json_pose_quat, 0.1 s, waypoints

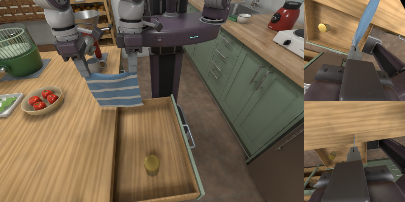R 360 -395 1102, 0 -1 -100, -100 -3 0, 2. L 367 -228 1106, 7 -11 -99, -99 -14 -6, 2. Camera 799 -201 1381, -69 6 -72, 12 99 -4
{"right": {"position": [0.360, -0.395, 1.102], "rotation": [0.003, 0.718, -0.696, 0.001], "gripper": 0.002}, "left": {"position": [0.367, -0.228, 1.106], "rotation": [0.017, 0.752, -0.656, 0.062], "gripper": 0.002}}

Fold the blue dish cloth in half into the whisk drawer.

{"right": {"position": [0.364, -0.349, 1.098], "rotation": [0.000, 0.713, -0.701, -0.002], "gripper": 0.000}, "left": {"position": [0.384, -0.184, 1.101], "rotation": [0.006, 0.725, -0.687, 0.039], "gripper": 0.000}}
